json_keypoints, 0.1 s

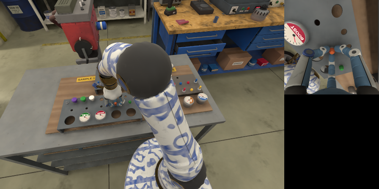R 428 226 937, 1 2 -100, 57 -82 -2, 15, tips 0 -14 146, 14 9 146, -13 8 145. Base. Camera 13 141 1542, 60 -9 -80, -14 -99 0
{"arm": {"points": [426.9, 223.1, 1056.5, 417.7, 240.0, 936.8, 437.5, 211.7, 936.3], "thumb": [0.0, -14.5, 146.4], "index": [14.3, 8.6, 146.3], "middle": [-12.6, 7.6, 145.5]}, "base": [0.0, 0.0, 0.000]}

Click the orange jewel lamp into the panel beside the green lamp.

{"arm": {"points": [427.3, 220.9, 1065.3, 416.9, 239.1, 945.7, 438.7, 207.9, 945.1], "thumb": [0.0, -17.0, 145.9], "index": [15.7, 10.1, 145.8], "middle": [-15.1, 9.1, 145.0]}, "base": [-0.1, 0.1, 0.000]}
